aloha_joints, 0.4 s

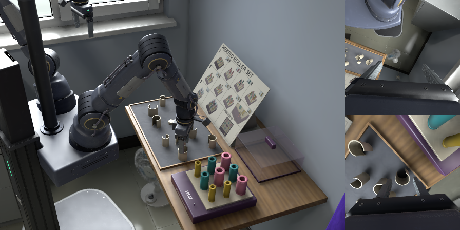R joints 28 28 7 118 -42 33 -111, 367 -336 74, 0 0 -100, -83 -56 0, 58. L joints -32 -15 -16 111 -23 90 19, 282 257 370, 0 0 -100, 0 100 0, 110. Torso joints 531. Base. Camera -458 -1268 1161, 51 62 -60, 78 -62 2
[-0.566, -0.263, -0.271, 1.934, -0.403, 1.574, 0.329, 1.00, 0.494, 0.484, 0.116, 2.065, -0.736, 0.579, -1.940, 0.53, 0.531, 0.000, 0.000, 0.000]

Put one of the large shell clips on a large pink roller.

[-0.566, -0.263, -0.271, 1.934, -0.403, 1.574, 0.329, 1.00, 0.469, 0.600, 0.043, 2.055, -0.829, 0.471, -1.859, 0.53, 0.531, 0.000, 0.000, 0.000]
